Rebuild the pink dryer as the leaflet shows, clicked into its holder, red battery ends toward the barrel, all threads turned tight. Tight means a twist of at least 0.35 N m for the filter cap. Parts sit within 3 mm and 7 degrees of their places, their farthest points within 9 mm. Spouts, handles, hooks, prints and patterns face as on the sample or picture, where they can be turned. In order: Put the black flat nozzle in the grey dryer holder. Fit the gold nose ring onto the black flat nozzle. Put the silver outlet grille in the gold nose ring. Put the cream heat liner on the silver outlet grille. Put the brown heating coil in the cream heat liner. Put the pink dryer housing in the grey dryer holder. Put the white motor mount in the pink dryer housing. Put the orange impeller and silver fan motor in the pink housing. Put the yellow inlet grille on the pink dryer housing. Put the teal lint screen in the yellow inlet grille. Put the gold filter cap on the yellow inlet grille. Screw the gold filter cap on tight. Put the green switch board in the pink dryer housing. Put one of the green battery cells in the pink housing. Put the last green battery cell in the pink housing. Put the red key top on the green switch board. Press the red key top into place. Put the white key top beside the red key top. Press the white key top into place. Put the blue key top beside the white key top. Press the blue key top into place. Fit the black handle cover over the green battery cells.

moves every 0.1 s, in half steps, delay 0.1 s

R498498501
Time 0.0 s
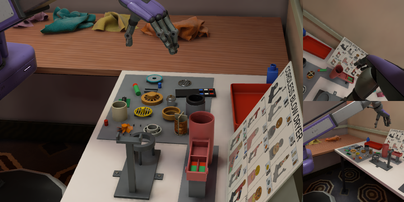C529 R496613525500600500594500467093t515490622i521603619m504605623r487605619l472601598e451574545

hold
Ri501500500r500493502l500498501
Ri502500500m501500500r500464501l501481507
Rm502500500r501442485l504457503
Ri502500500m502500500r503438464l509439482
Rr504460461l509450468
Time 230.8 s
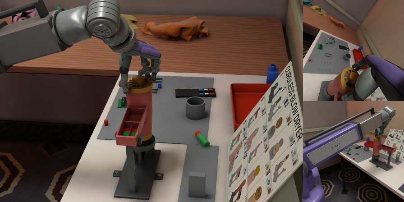C529 R487637525500600500566500575072t515504622i524590623m506591623r491531579l482532570e448595508

Rt500498500m500495500
Ri500503500m500495500
Rm500495500
Rt500507500i499494500
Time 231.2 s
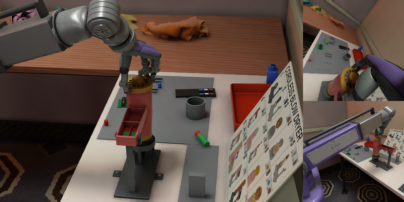C529 R487637525500600500566500575069t515504622i524589623m506586623r491531579l482532570e448595508

Rt501526498i499483501m500488498r500499496l501500497
Rt502541491i498475499m500480495l502499496
Rt503545488i498475498m500476494r500499496
Rt504545487i498474497m499475493r500499496l502500496
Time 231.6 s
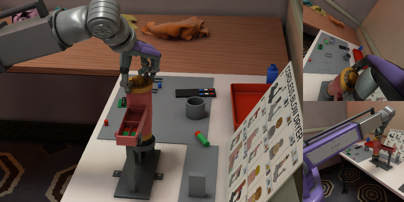C529 R487637525500600500566500575062t515508622i524585623m506584623r491530576l483531567e448595508

Rt504545487r500499496l501499496
Rr500499496
Rm500476494r500499496l501499496
Rr500499496l501500496
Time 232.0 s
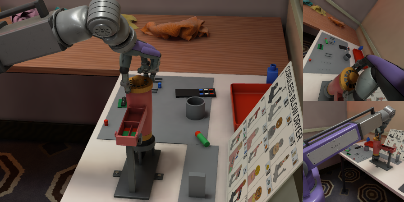C529 R487637525500600500566500575062t515508623i524585623m505584623r491529572l483530563e448595508

hold
R497498499502522499500r500499496l500500498
R497500499502562499500r500499496l500500498
R497500499500594500500
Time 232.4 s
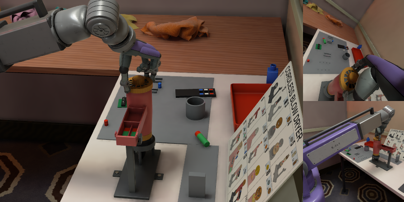C529 R487637525499600500573501568062t515508623i524585623m506584623r492528568l484530559e447595509

R497500499499606498500r500500496l500501499
R497500499501608497500
R497500499499608496500
R500500500499608498500
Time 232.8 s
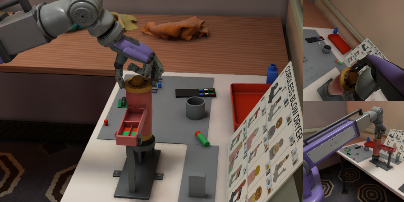C529 R487638525499600501600501494062t515508623i524585623m506584623r492528565l483531557e436596525

R500500500499608498500
R500500500499608498500
R500500500497608499500t506545486r500501498
R500500500497608499500
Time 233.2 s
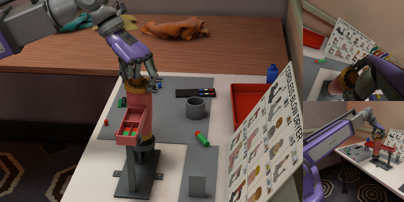C529 R486638525499600501577501436062t514508623i524585623m506584623r492528565l483531557e438596537

R500498500497608499500
R502500499497608499500
R502500499497610499500
R502498499497588499500
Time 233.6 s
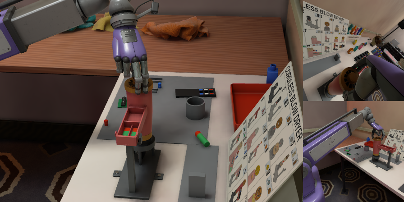C529 R486638525500600501514501401062t514508623i524585623m506584623r492529564l483531556e452595549

R502498499498548501500
hold
hold
hold
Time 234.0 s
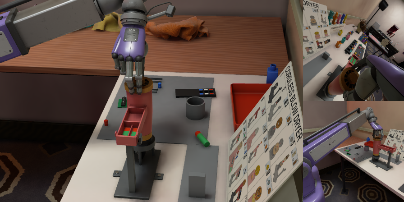C529 R486638525500600501483501401062t514508623i524585623m506585623r492529564l483531556e463595551

hold
R499498498500500500500t508545486
hold
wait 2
Rt506542489i497476498m500478495
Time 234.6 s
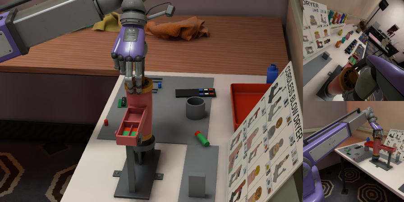C529 R486638525501600501483502401062t516508623i524585623m506585623r492529564l483531556e463595550

R503498498498498501500t502520497i499489500m500490498r500500499
Rt499500500i501500500m500501500r500500501l501500500
R503498498498492501500t500499500i501500500r499500500l499500500
R502498499497458499500i501500500r500500499l499500500
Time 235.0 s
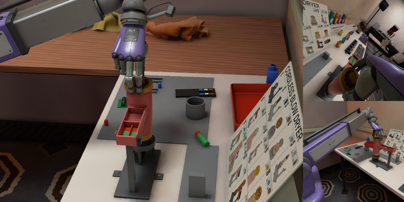C529 R487638525500600501485501401066t514506623i524587623m505587623r492529565l483531556e463595551

R501500497497422499500t502500500i500501500m501500500r500500499l500500501
R497500499500400500500t501499500i500502500m500501500l501500500
R497500499500394500500t501495500i500505500m500505500r500500502l501500502
R496498498500392500500t500494499i500506499m500509500r500501507l500500508
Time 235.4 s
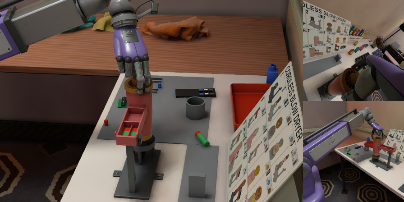C529 R487638525499600500544501410070t516504623i524589623m506588623r492529565l483531557e448596547

R496498498501390497500t500497499i499504499m501506500r500501506l500500506
R498498497502392499500t499500499m501502500l500501507
R498498497502392499500r499501503l500500503
R499498498502394499500r499501503l500500506
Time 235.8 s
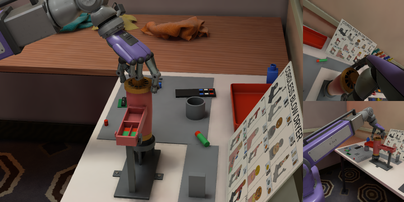C529 R487638525499600500589501455078t515501622i524593622m506594623r492530571l482531563e438596537

R497498499502392499500r499501503l500500505
R499498498502392499500r500501503
R498496497503392498500r500501503
R498496497504392499500l500501502
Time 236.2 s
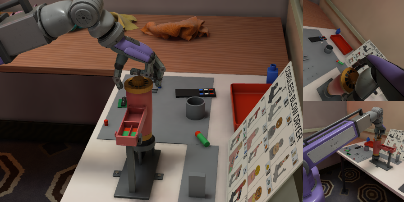C529 R487638525499600499596501527077t515501622i523593622m507594623r491531576l482531568e437596521

R499498498503398501500l500501502
R499498498503432501500
R499498498503470501500
hold
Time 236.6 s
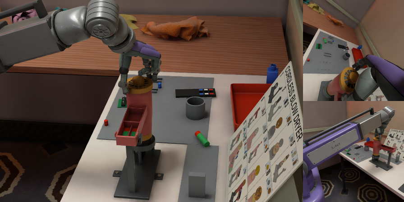C529 R487638525500600500567500574077t515501622i523593622m507594623r491532578l482532570e447596509

hold
Rt500501500i500491501m500499500
R497498499t500504500i500487501m500496500
Rt500504500
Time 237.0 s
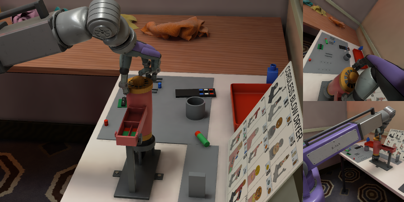C529 R487638525500600500566500575074t515502622i523589622m507593623r491532578l482532570e448596508

Rt500504500i500497500m500495500
Rt500504500m500495500
Rt500499500
Rm500495500
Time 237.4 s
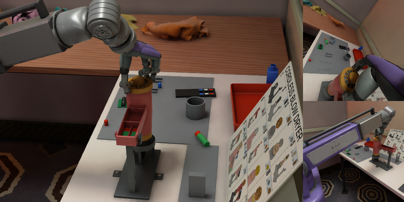C529 R487638525500600500566500575066t515505622i524587622m507587623r491532578l482532570e448596508

Rm500495500
Rt500508500i500492500m500496499
Rt501526497i499483500m500488498r500499497l501500498
Rt503542491i498475498m499480495r500499496l502499496
Rt504545488i498472497m499477494r500499496
Rt504546487i498470496m499475493r500499496l502500496
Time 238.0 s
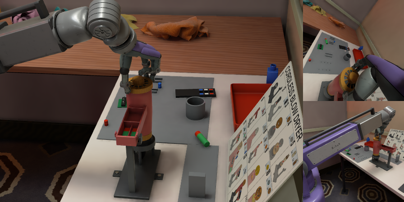C529 R487638525500600500566500575062t515508622i524585623m506584623r491531575l482531567e448596508

Rr500499496l502500496
Ri497470496r500499496
Rr500499496l501499496
R497498499500508500500
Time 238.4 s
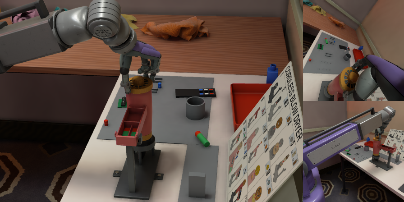C529 R487638525500600500566500575061t515508623i524585623m506584623r492530572l484531562e448595508

R497498499500542500500m500475494r500499496l500500497
R497500499501578497500
R497500499501600497500r500499496l500500498
R497500499501608497500t505546485r500500496l500500498
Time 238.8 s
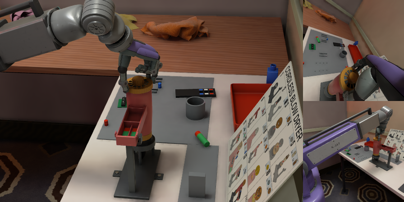C529 R487638525499600500588501548062t514508623i524584623m507584623r492529568l484531559e440596515

R497500499499608498500
R497500499499610498500
R498500501499608498500r500500497
R500500500499608498500
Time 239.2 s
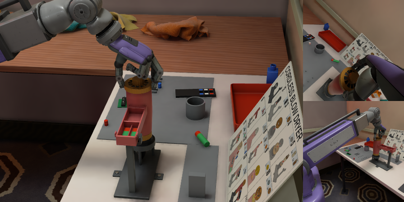C529 R487638525499600501597501476061t514508623i524585623m507584623r492529566l483531557e436596532

R500500500499608498500
R500500500497608499500
R500500500497608499500t507545485
R500500500497608499500
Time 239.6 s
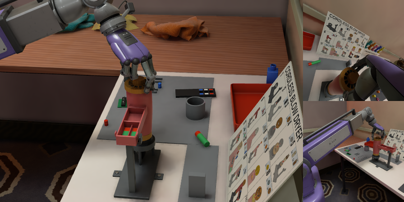C529 R486638525500600501556501417061t514508623i524584623m507584623r492529565l483531556e446596546

R502500499497608499500
R503498501498602501500
R503498501498568501500
hold
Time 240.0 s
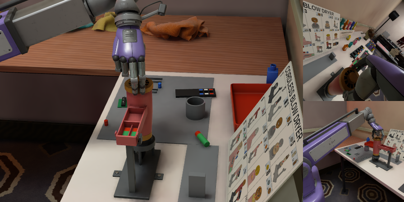C529 R486638525501600501496501400061t514508623i524585623m506585623r492529565l483531556e459595550

R502498499498506501500
hold
hold
R499498498500500500500
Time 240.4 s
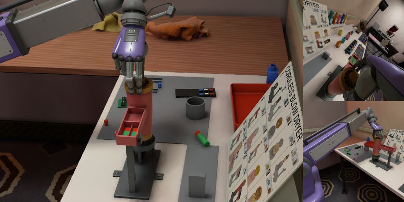C529 R486638525500600501483501401061t514508623i524585623m506585623r492529565l483531556e463595551

hold
Rt508545485
hold
R499498498500500500500
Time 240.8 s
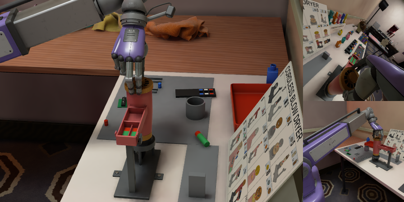C529 R486638525500600501483501401062t515508623i524585623m506585623r492529565l483531556e463595551

hold
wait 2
R503498498t504533492i498478498m500482496
R503498498497498499500t501510499i499494500m500495499r500500499
R503498498t500499500i500501500m500501500r500500499
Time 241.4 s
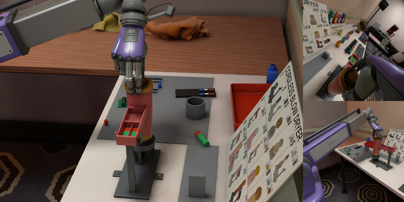C529 R486638525500600501483501401062t516508623i524585623m506585623r492529565l483531556e463595551

R503498498498492501500r499500500
R503500498498458501500t501499500i501500500r499500500
R502500499500422500500i500501500m501500500r500500499
R497498499500400500500t501498500i500503500m500502500r500500499
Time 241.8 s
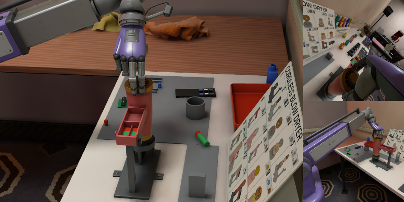C529 R487638525500600500501500400067t516505623i524587622m506587623r492528565l483531556e461595551

R496498498500394500500t500495500i500506500m500506500r500500503l500501504
R496498498499392498500t500494499m500509500r500500505l500500505
R497498499501390497500t499497499m500506500r500502509l499501510
R497498499502392499500t499500499m500501500l500500505
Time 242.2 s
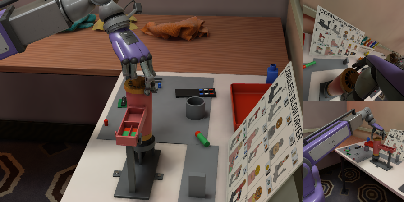C529 R487638525499600500567500426078t516500623i524593622m506594623r492528569l483531560e444596544

R498498497502392499500r500501505l500500506
R498498497502392499500r499501504l500501506
R498498497502392499500t500501500i499500500
R499498498503392498500l500501502
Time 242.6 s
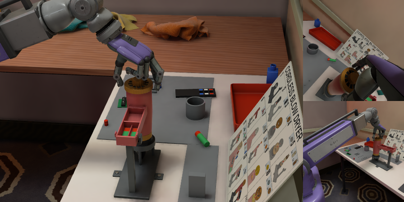C529 R487638525499600499599501490077t515501622i524593622m506594623r491530576l482531568e436597529

R499498498503390498500r500501501l500501502
R499498498503392501500
R499498498503398501500
R499498498503432501500
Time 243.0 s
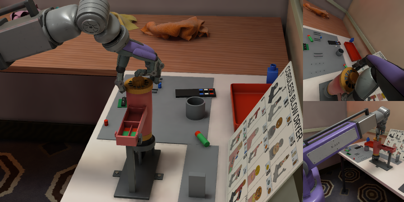C529 R487638525500600499576501565076t515502622i523593622m506594623r491532579l482532570e445596510

hold
hold
hold
hold
Rt500503500i500497501m500497500
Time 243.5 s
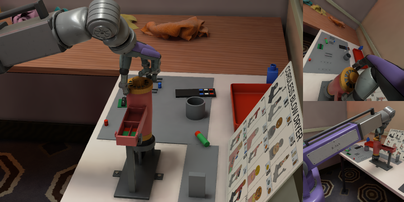C529 R487638525500600500567500575076t515502622i523593622m506594623r491532579l482532570e448596508

Rt500505500i500495501m500496500
Rm500496500
Rt500504500i500495501m500496500
Rt500498500m500495500
Ri500502500
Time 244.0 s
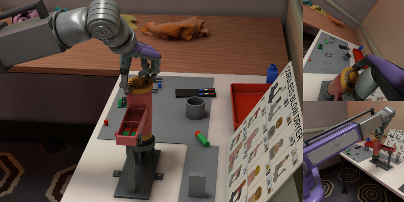C529 R487638525500600500567500575068t515505622i523588623m506587623r491532579l482532570e448596508

Rm500495500
Rt500501500m500499500
Rt501518499i500492501m500491499r500499497l501500499
Rt502535494i499483501m500483496r500499496l501499496
Rt503545488i499477500m500476494
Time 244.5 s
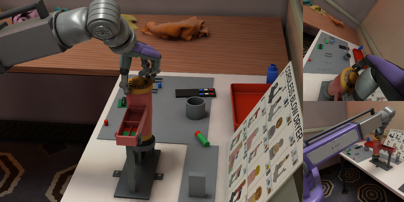C529 R487638525500600500567500575067t515506622i523589623m506586623r491532578l482532570e448596508

Rm499475494r500499496l502499496
Rt504545487i498477499m499474493r500499496l502500496
Rr500499496l501500496
Rr500499496l501499496
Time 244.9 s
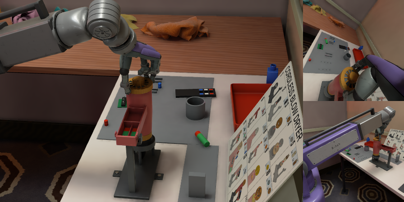C529 R487638525500600500567500575062t515508622i524586623m505585623r491530574l484531564e448596508

Rr500499496l500499496
R497498499502506499500r500499496
R497498499502540499500r500499496l500500498
R497498499499578498500r500499496l500501498
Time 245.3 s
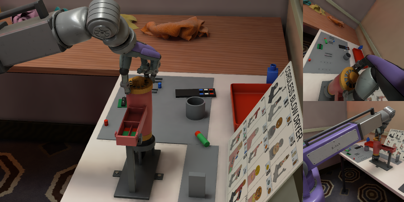C529 R487638525499600500570500572062t515509623i523586623m505585623r492529569l483530559e448596508

R498498501499602498500
R498500501501608497500t503544486r500500496
R498500501501608497500
R498498501499608498500
